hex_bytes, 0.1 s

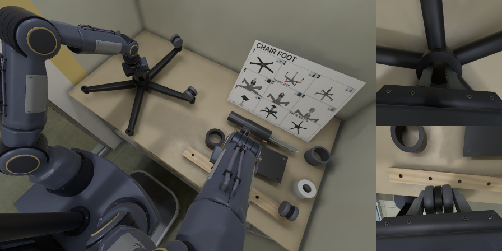R 115 600 137, 0 100 5, 91 2 -41, 54. L -254 665 603, -3 99 14, 95 -2 32, 27. Base. Camera 743, -2 89 45, 100 2 0

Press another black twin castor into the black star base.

8226D781280A8097CB9A58057FE82B7F7813717AF0800800800
